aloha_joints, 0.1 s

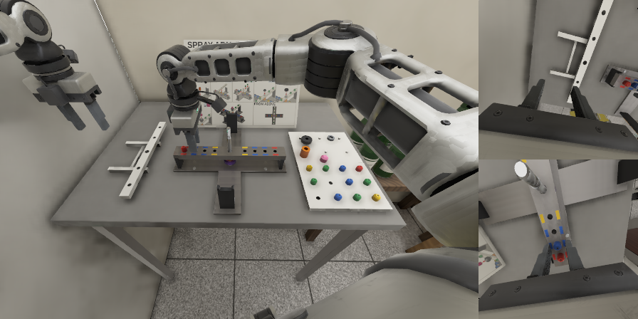R joints 95 12 -101 69 -81 82 -14, 522 -40 77, 0 1 -100, -94 35 0, 28. L joints 100 20 -101 47 102 -92 6, 599 195 148, 0 0 -100, -35 -94 0, 52. Torso joints 457. Base. Head -20 46. Camera 115 -27 417, 65 -24 -72, -34 -94 0
[1.753, 0.343, -1.764, 0.813, 1.787, -1.599, 0.098, 0.47, 1.663, 0.217, -1.765, 1.205, -1.416, 1.431, -0.243, 0.26, 0.457, 0.000, 0.000, 0.000, -0.349, 0.810]

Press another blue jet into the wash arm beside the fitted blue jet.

[1.753, 0.344, -1.764, 0.816, 1.786, -1.598, 0.101, 0.47, 1.693, 0.389, -1.770, 1.488, -1.437, 1.418, -0.132, 0.26, 0.458, 0.000, 0.000, 0.000, -0.349, 0.810]
